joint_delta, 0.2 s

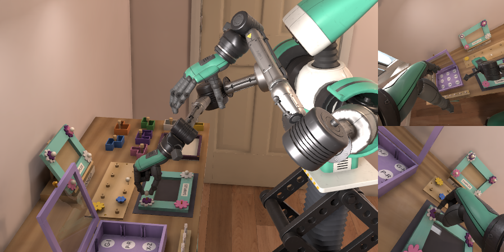R joints 68 27 -78 99 27 -83 79, 540 -28 855, 3 1 -100, 99 -14 3, 3, tips 15 33 124, 16 57 125, 6 45 63, -10 43 56, -22 42 51. L joints 110 49 -63 122 81 -105 68, 419 125 1188, 0 0 -100, -100 0 0, 96, tips 15 12 123, 21 -106 124, 4 -106 125, -13 -107 122, -28 -104 102. Torso joints 252. Camera 616 1190 1617, -15 -90 -41, -99 15 2

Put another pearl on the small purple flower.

R496497497495495505502497t501513496i502489496m500500500r500500500l500500500
